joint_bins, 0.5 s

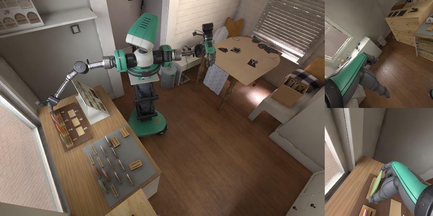R joints 48 94 -89 50 77 -64 137, 113 -873 111, 12 -31 -94, -94 -33 -1, 62, tips 15 -6 124, 15 99 125, 6 44 74, -10 41 65, -21 39 59. L joints 123 76 -59 100 93 -115 23, 343 392 591, 0 0 -100, -100 0 0, 96, tips 15 12 123, 21 -106 124, 4 -106 125, -13 -107 122, -28 -104 102. Torso joints 342. Base. Camera 1181 -240 1268, -57 23 -79, 29 95 6

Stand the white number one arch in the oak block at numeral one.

134 143 141 144 118 113 125 167 128 128 128 128 128 128 128 128 128 128 127 129 128 128 128 128 128 128 128 128 128 128 255 128 128 128 128 128 128 128 128 128 128 128 128 128 128 128 128 128 128 128
